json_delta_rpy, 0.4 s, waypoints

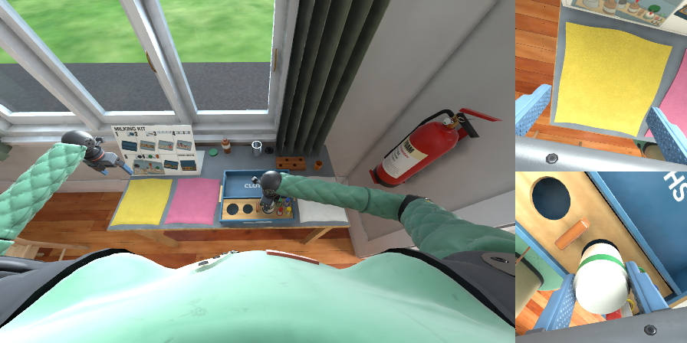R 445 -51 119, 0 0 -100, 91 -42 0, 55. L 563 665 212, 0 0 -100, 0 -100 0, 110. Base. Head 0 57. Camera 129 4 902, 54 0 -84, 0 -100 0

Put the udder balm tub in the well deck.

{"right": {"position": {"x": -1.2, "y": 0.7, "z": -2.7}, "rotation": {"roll": 0.0, "pitch": 0.0, "yaw": -0.1}, "grip": 0.43}, "left": {"position": {"x": -0.5, "y": 0.3, "z": 0.2}, "rotation": {"roll": 0.1, "pitch": -0.1, "yaw": 0.0}}, "base": {"forward": -0.1, "left": 0.4, "turn_left": 0.0}, "head": {"pan": 0.1, "tilt": 0.0}}
